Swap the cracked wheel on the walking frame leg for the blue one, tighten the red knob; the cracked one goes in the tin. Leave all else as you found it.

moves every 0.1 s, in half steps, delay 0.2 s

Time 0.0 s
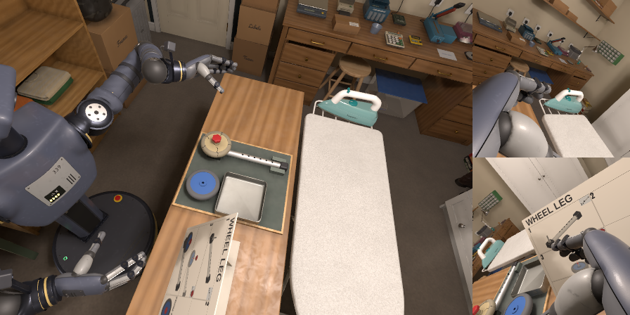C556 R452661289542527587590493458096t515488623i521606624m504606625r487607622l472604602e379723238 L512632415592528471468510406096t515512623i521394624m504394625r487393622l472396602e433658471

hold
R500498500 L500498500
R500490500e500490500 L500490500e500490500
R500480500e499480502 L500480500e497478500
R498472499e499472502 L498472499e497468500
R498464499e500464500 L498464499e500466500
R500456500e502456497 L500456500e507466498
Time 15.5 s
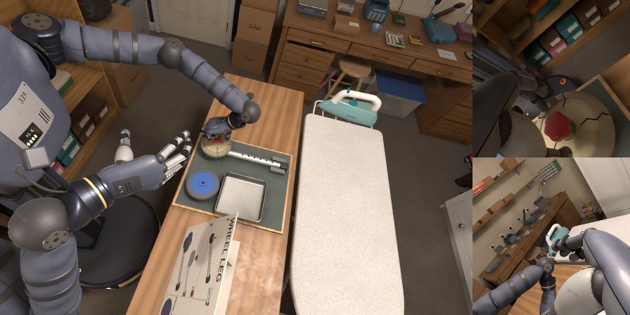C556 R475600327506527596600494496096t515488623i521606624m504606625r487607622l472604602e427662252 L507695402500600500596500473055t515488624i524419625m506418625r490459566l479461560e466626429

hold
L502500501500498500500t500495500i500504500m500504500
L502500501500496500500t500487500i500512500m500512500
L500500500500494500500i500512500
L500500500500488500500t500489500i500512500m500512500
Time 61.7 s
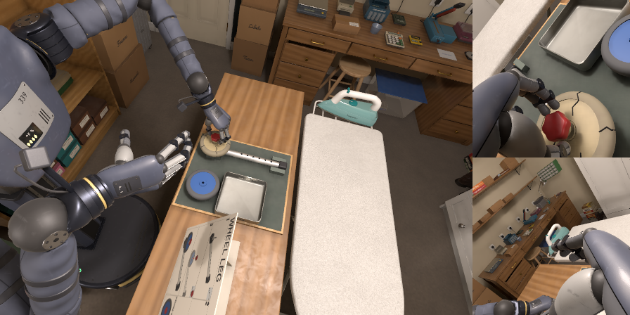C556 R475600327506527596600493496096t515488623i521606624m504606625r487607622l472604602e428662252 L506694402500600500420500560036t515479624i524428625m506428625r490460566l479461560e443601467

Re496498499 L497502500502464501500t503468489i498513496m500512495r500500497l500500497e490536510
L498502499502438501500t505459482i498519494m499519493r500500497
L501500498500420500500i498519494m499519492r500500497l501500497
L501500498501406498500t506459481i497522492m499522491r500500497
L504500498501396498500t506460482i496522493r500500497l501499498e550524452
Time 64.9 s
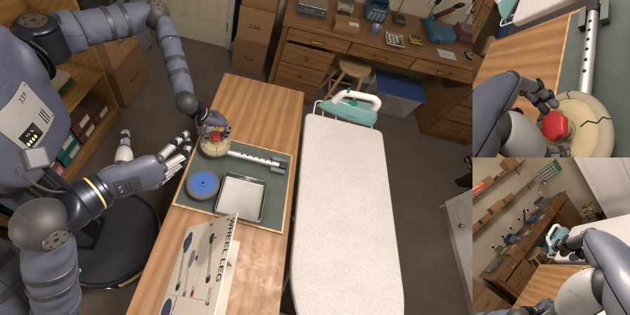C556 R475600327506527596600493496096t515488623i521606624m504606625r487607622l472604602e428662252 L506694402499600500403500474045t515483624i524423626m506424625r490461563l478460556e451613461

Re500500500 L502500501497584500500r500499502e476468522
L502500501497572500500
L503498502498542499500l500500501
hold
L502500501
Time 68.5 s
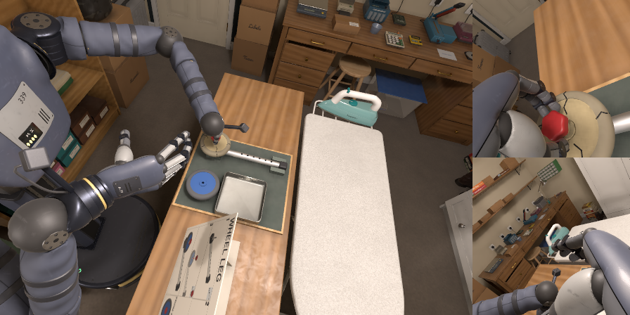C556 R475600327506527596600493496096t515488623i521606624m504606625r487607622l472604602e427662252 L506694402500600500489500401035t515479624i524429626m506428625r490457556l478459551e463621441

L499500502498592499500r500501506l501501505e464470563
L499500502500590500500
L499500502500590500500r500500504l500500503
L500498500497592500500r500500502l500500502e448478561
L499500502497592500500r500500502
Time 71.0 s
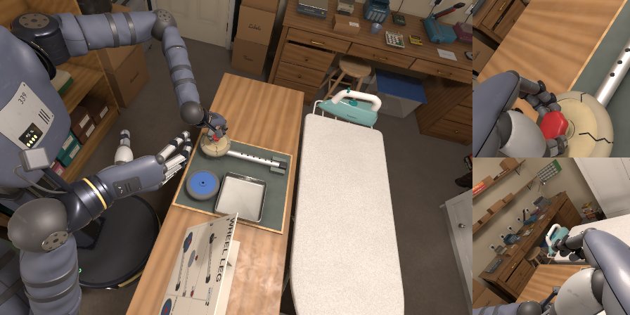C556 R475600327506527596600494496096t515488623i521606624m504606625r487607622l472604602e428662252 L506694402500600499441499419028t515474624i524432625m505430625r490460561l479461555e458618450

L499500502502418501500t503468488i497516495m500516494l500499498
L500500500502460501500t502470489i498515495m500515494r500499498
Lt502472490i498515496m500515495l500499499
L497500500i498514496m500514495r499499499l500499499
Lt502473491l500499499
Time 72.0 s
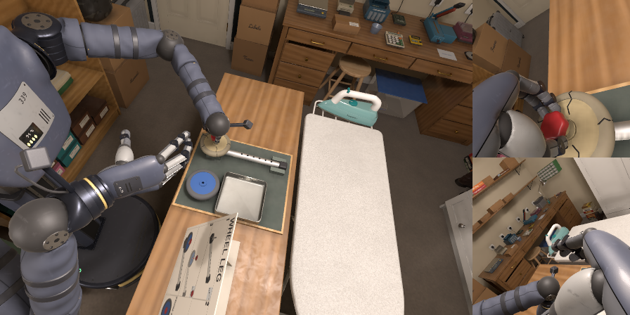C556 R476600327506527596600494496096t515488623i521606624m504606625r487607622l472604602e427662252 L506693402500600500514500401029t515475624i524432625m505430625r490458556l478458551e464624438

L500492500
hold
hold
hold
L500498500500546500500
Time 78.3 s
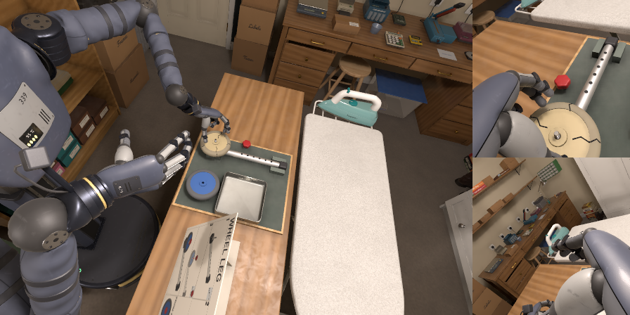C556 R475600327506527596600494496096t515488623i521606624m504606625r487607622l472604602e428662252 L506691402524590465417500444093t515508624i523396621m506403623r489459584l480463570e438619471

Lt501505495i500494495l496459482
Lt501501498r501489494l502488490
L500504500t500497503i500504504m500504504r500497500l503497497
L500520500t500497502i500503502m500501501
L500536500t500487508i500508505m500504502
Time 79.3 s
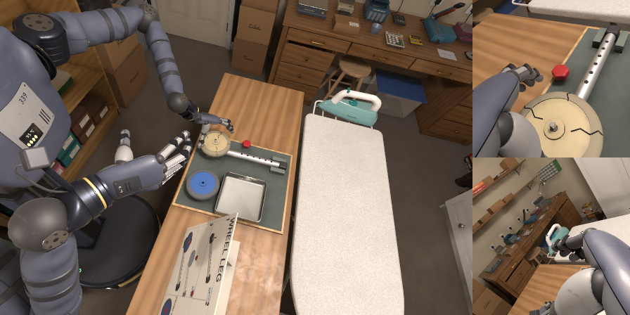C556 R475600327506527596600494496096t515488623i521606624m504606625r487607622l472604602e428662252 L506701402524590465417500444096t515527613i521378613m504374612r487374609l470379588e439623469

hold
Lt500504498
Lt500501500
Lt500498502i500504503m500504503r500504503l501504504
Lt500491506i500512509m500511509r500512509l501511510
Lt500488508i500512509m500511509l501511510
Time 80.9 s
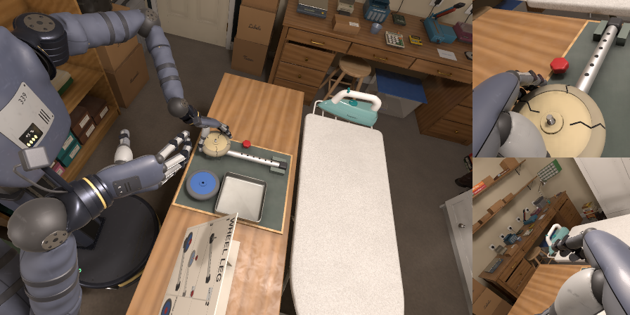C556 R475600327506527596600493496096t515488623i521606624m504606625r487607622l472604602e428662252 L506705402524590465417500444096t516522617i521384619m504387621r487390620l472394601e440626469

L501494498
L501482498t499490503i499515505m500505501r500504501e502486501
L502466501e498478506
L500452500t499488503i499516505m501506501r501505501e496474509
L500444497
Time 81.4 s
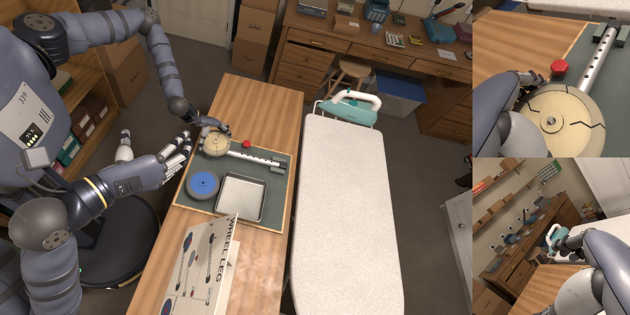C556 R476600327506527596600494496096t515488623i521606624m504606625r487607622l472604602e428662252 L506703402524590465417500444096t515521618i521384619m504387621r487390620l472395602e440624469

L505446486500504500500t498487504i499517506m501507501
L514456471500508500500
L528474444500512500500t498485504i499518506m500508501
L539490422500518500500
L543498410500522500500t498482505i499519507m501508502e557504442
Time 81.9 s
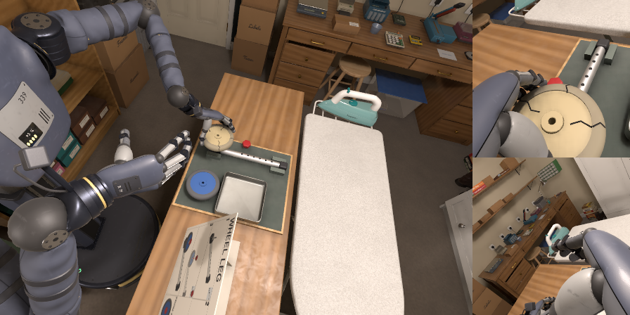C556 R475600327506527596600493496096t515488623i521606624m504606625r487607622l472604602e428662252 L508690399523590464416500446096t516521618i521384619m504387621r487390620l472395602e440619470

L543502410500522500500e557502435
L542508412500522500500t498481505i499521507m501509502r501505502e552502436
L541512413500522500500e547508433
L538514421500520500500t498479506i498522507m501510502r501506502e540508435
L533514430498516499500t498478506r501507502e532512439
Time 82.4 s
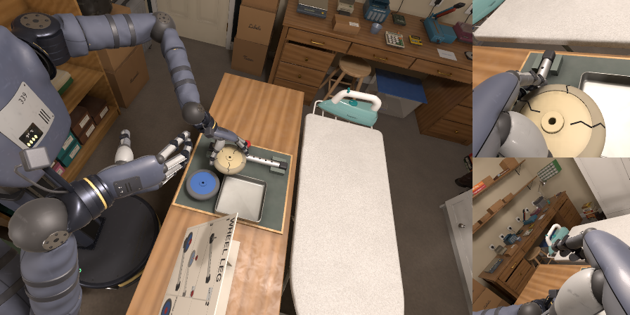C556 R475600327506527596600494496096t515488623i521606624m504606625r487607622l472604602e428662252 L520691373514591460406500466096t516521618i522384619m504387622r487390620l472395602e455620454

L527512446500512497500t498476506i498523507e523512452
L518508461501510498500e516506465
L509504481t498474506i498523506m501510502r502507502e509502481
Lt498473506i498524507m501511502
hold
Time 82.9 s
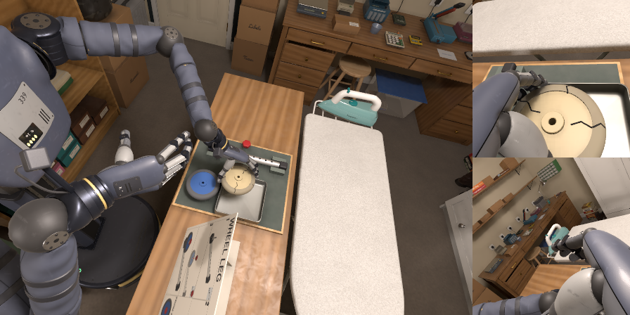C556 R476600327506527596600494496096t515488623i521606624m504606625r487607622l472604602e427662252 L528694357509591459402500479096t515521618i522385619m504388622r487391621l472395602e463622439

L499498502498500499500t498471506i498525507m501512502r502508502
hold
Lt498469506i498527507m501513502r502509502
L501500498
L508506486t498468506i498528507m501514502
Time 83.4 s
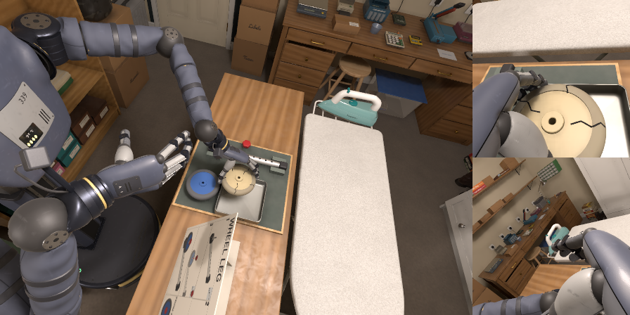C556 R475600327506527596600494496096t515488623i521606624m504606625r487607622l472604602e428662252 L528694357509590458402500479096t516521619i522385619m504388622r487391621l472395602e464622439

L514516471t498467506i498529507
L518528459
L519536457
L512542469e507524456
L505548486
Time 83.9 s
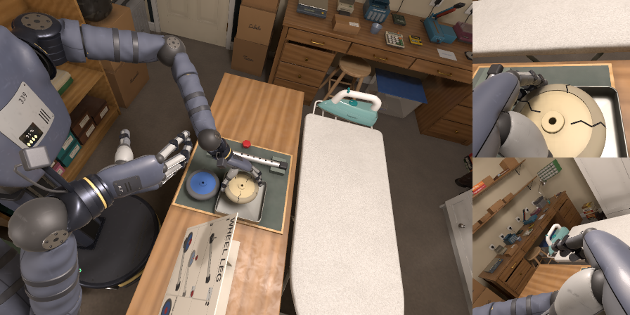C556 R475600327506527596600494496096t515488623i521606624m504606625r487607622l472604602e428662252 L531698351509590458402500479096t516520619i522385619m504387622r487391621l472395602e465625432

L501548498t496467506i497530507m501515502r502510503
L499544502
L500532500
L500522500
L498512499
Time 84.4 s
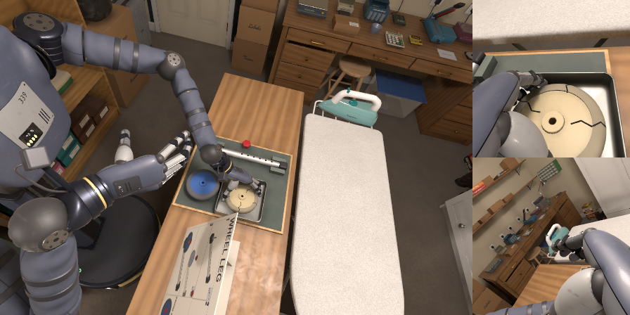C556 R475600327506527596600494496096t515488623i521606624m504606625r487607622l472604602e428662252 L533712347509590458402500479096t516521619i521385619m504388622r487391621l472395602e466634424

L497510500
Lt496468506m502515502r501512503
hold
Lt499473506i498522506m501511502r501509502
L497510500t499492503i499507503m500504501r500503501
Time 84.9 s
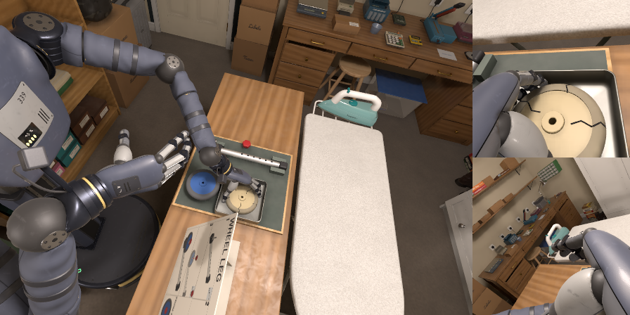C556 R475600327506527596600493496096t515488623i521606624m504606625r487607622l472604602e427662252 L533713347511590459402502479096t515521619i522385619m504388622r488391621l472395602e465636423

Lt500501500i500499500m500499500r500499500l500499499
Lt500502499i500498499m500498499r500498499l500498498
Lt500503498i499498498m500497498r500497498l500496497
L502506501499502504500t500503497i499497497m500497496r499497498l499493495
Lt499507494i499494494m500493494r499491493l500488491
L499504502t497505496i500497497r498491493
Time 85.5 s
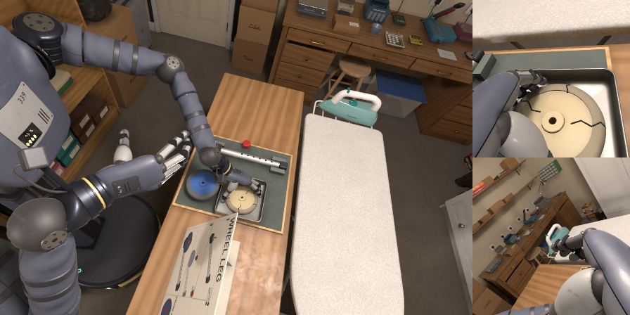C556 R475600327506527596600493496096t515488623i521606624m504606625r487607622l472604602e427662252 L533714347511590459402502479096t516523618i522381618m504385621r489388619l472396602e465636423

Lt500502498m500496498r498491492
Lt501499500i500501501r499497497l499496496
Li500501501r500500501
L500494500t500499501r500501502
L500488500
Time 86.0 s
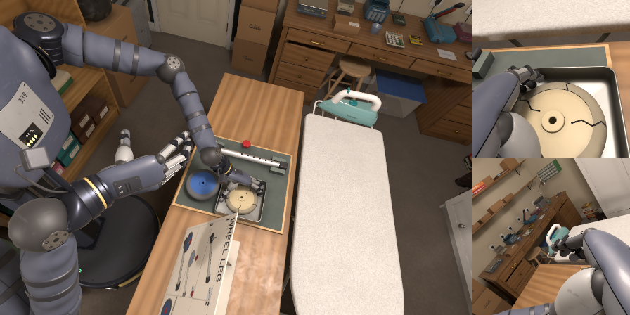C556 R475600327506527596600494496096t515488623i521606624m504606625r487607622l472604602e428662252 L533715347509591458402500479096t515529613i521377613m504377615r487376610l472384593e465636423

L500476500e505480506
L500462500e506470512
L500448500e507466515
L496440502500498500500e504464522
L482440507494494498500e497472535
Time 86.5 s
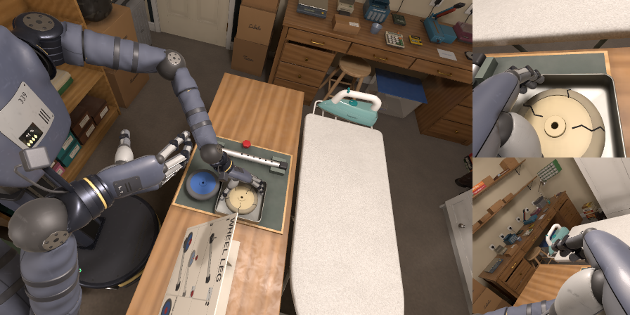C556 R475600327506527596600494496096t515488623i521606624m504606625r487607622l472604602e428662252 L533709347509590458402500479096t515528614i521378614m504377615r487377612l472384593e466632425

L464448516487490498500
L444472523481486496500
L429494530478482494500
L423506531476480492500e459542559
L423508531476478492500e458538554
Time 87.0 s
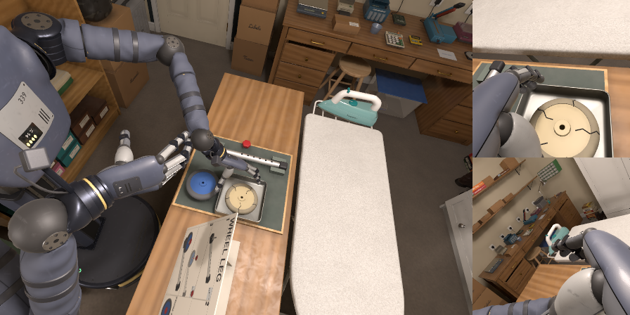C556 R475600327505527596600494496096t515488623i521606624m504606625r487607622l472604602e427662252 L528695349513587453404500473096t515528614i521378614m504377615r487377612l472384593e463628436

L424508529477478491500
L423508528478480489500
L427508526478482489500e440560538
L435506524480482490500e435566532
L446506520484486491500e438558524
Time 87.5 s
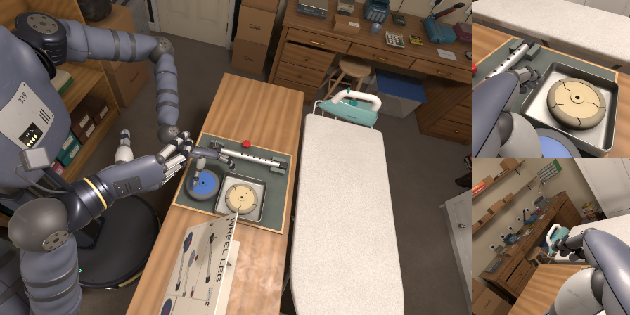C556 R475600327505527596600494496096t515488623i521606624m504606625r487607622l472604602e428662252 L505696358533572439412501453096t515528614i521378614m504377615r487377612l472384593e451640451

L459506515489490492500e449544515
L478504506494494495500e471524506
hold
hold
hold
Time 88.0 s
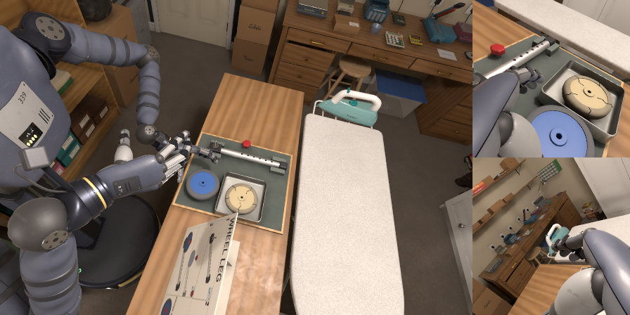C556 R475600327506527596600493496096t515488623i521606624m504606625r487607622l472604602e427662252 L493696363546561435418500443096t515528614i521378614m504377615r487377612l472384593e437653456

hold
hold
L507516490t500503498i500497498m500497498r500497497l499496496e495518489
L514534481e489536477
L513544482i500498498m500498498l499496496e480542476
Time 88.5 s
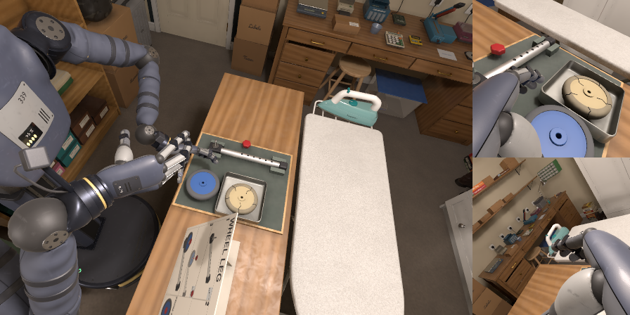C556 R475600327506527596600493496096t515488623i521606624m504606625r487607622l472604602e427662252 L493697362546561435418500443096t515528614i521378614m504377615r487377612l472384593e437653456

L508548489t500501499l499497497e475540480
L502544494e481530486
L500532500e481522491
L499516502
hold
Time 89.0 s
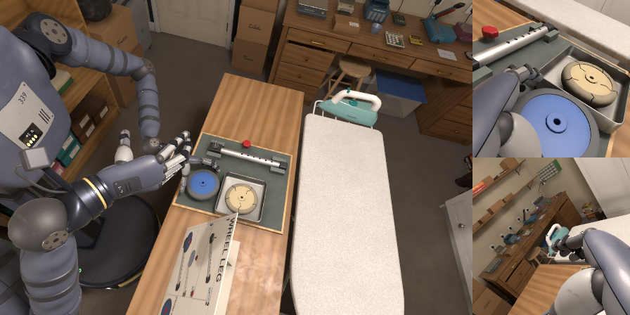C556 R475600327506527596600493496096t515488623i521606624m504606625r487607622l472604602e428662252 L496709359545561435418500443096t515531612i521376612m504375613r487374609l471379589e432662451

L500500500
hold
Lt500496502i500504503m500505503r500504503l501504504
Lt500490507i500512509m500512509r500512509l501511510
Lt500492506i500512508m500512508r500512509l501511510
Lt500503498i500513508m500512508r500512508l501511508
Lt500498500i499505501m500500498r500504502l500502501
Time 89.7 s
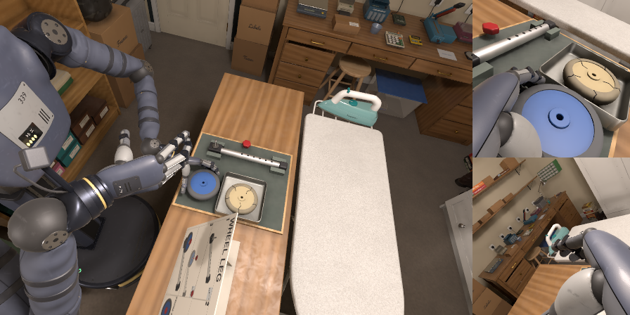C556 R475600327506527596600493496096t515488623i521606624m504606625r487607622l472604602e427662252 L495710359546561435418500443096t515527615i521381617m504382619r487381615l471386596e430664450

Lt501480508i499510503m500501498
Lt502461513i499516504m500504499
Lt502461510i499519505m500510501
L501502498t501466507i499526507m500516504r500501501l500498499
Lt500464505i499527508m500517504r500504503l500501501
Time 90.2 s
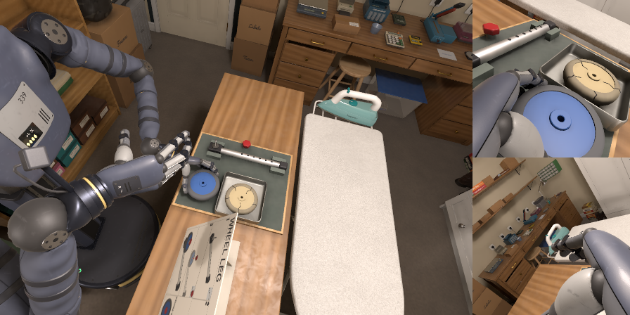C556 R475600327506527596600493496096t515488623i521606624m504606625r487607622l472604602e428662252 L495710359546561435418500443096t516520619i521385619m504386620r487388619l472394601e430664450

Lm500517504
hold
hold
L501500496
L501496496
L501484496
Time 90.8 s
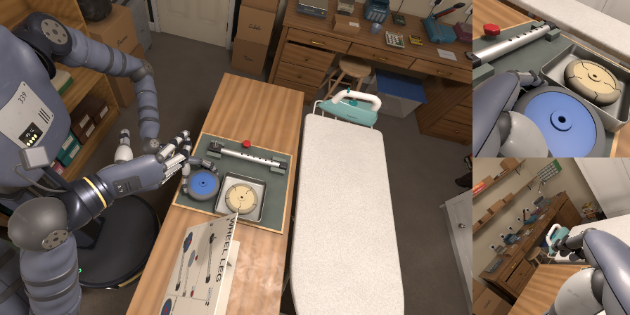C556 R475600327506527596600493496096t515488623i521606624m504606625r487607622l472604602e428662252 L495710360546561435418500443096t516519619i521387620m504388621r487392621l472395602e430664450

L501466496t499464505m501516503
L501444498
L502432501e514476515
L504428518500502500500e512464528
L507432538500504500500e503454544
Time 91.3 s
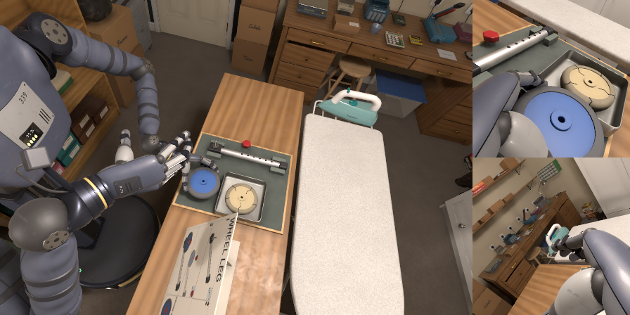C556 R476600327506527596600494496096t515488623i521606624m504606625r487607622l472604602e428662252 L495703359545561435418500443096t515518620i521386619m504387621r487392621l472395602e431662452

L513452564498506499500t500467505m501519503r500501500e487444562
L518476585498508499500t500469504e469436574
L520490594500510500500t500470504i499526507e460432572
L521494597500510500500t500472504m501518503e456432564
L520498599500508500500t499473504i498525507r501501500e454436556
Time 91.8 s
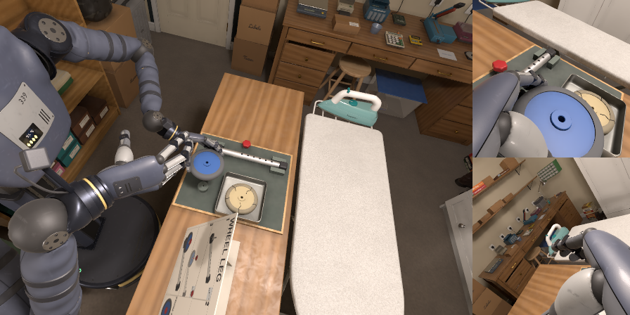C556 R476600327506527596600494496096t515488623i521606624m504606625r487607622l472604602e428662252 L498689372543561433416500446096t515517621i522385619m504386621r487392621l472395602e429649465

L521498597500508500500
L518500587500508500500t499474504r501506502
L515502575500508500500t499475504r500507502
L509514549r500503501
L505524524
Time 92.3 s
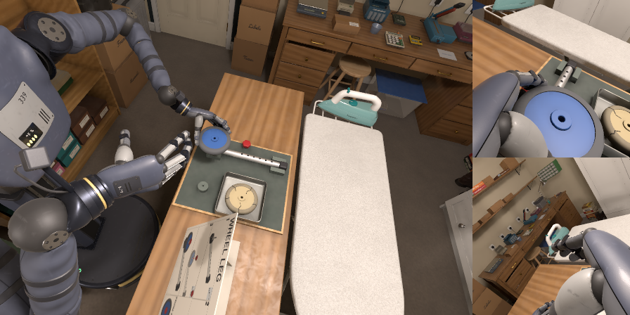C556 R475600327506527596600493496096t515488623i521606624m504606625r487607622l472604602e428662252 L504689398537561430411500454096t515517621i521385619m504386621r487393621l472395602e417632479

L501518506500500500500
L500506500t498476504i499524506
hold
hold
hold
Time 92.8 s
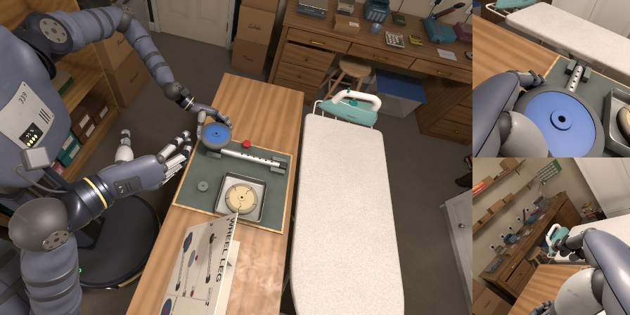C556 R476600327506527596600494496096t515488623i521606624m504606625r487607622l472604602e428662252 L505693405535561429410500456096t515517621i521385619m504387621r487394622l472395602e415631481

Lt498474504i498525507m501519503r501503501
L500500497498500499500
L500504493
L502508494
L501510496
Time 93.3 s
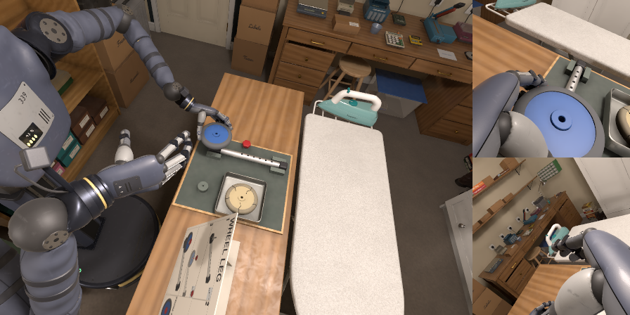C556 R475600327506527596600494496096t515488623i521606624m504606625r487607622l472604602e428662252 L505693405535560428410500456096t515518620i521385619m504387621r487394622l472395602e415632481

L500510497498500499500
L500510500
L500510500t498475504r501504501
hold
hold
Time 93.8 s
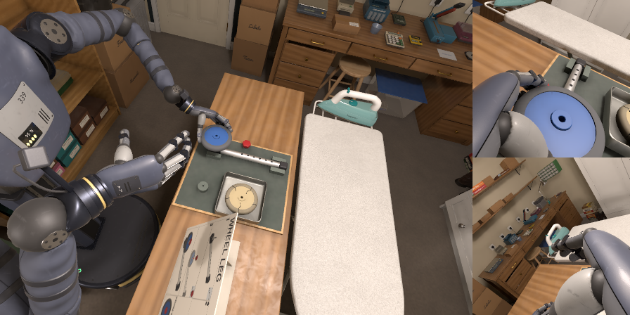C556 R475600327506527596600493496096t515488623i521606624m504606625r487607622l472604602e428662252 L505696404535560428410500456096t516518621i521385619m504387622r487394622l472395602e415634480

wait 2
Lt497476504i498524506m501519503
L500500500
L500504500
L500508500502500501500
L500508500e495512496
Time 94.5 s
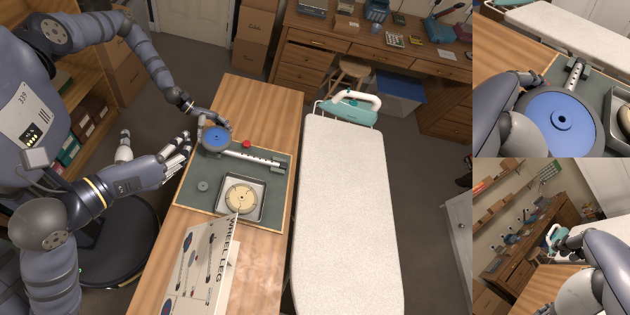C556 R475600327506527596600494496096t515488623i521606624m504606625r487607622l472604602e428662252 L505696404535560428410500456096t515518620i521386619m504387622r487395622l472395602e415635479

L503506500501500498500t497474504m501520503r501504501
L502504501
L500502503
L499502504
L498502503
